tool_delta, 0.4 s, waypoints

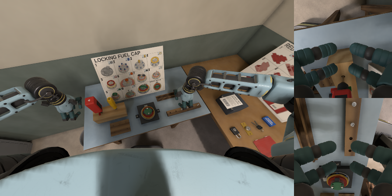R 199 532 279, -1 100 0, 29 0 -96, 18, tips 19 -16 109, 19 18 109, -19 18 109, -19 -18 109. L -381 519 212, 0 100 0, -9 0 100, 16, tips 19 16 109, 19 -16 109, -19 -16 109, -19 16 109. Base. Head 0 60. Camera 633, 0 87 50, 100 0 0

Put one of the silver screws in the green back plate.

R579514510500500483493t500503498i500495497m500495497r500505497 L500500500500500500499t500500500i500500500m500500500r500500500 B500500500 E500499
